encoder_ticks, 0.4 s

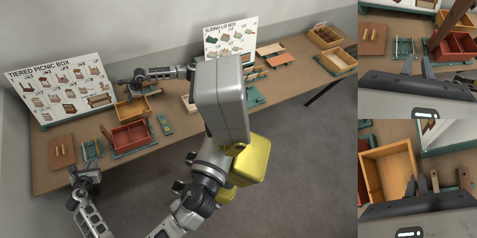R joints 72 31 -74 68 -99 64 -17, 610 -137 80, 29 35 -89, 77 -63 1, 7. L joints 49 65 -55 90 -66 45 -52, 538 260 127, 47 -67 -57, -82 -57 0, 22. Torso joints 418. Base. Camera 122 300 958, 16 -46 -87, -90 -43 6
2863,2402,1202,2827,918,2772,1851,7,2609,2784,1418,3077,1299,2558,1453,22,418,0,0,2048

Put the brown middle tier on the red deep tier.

2968,2404,1231,2869,953,2889,1907,0,2609,2784,1418,3077,1299,2558,1452,23,418,0,0,2048
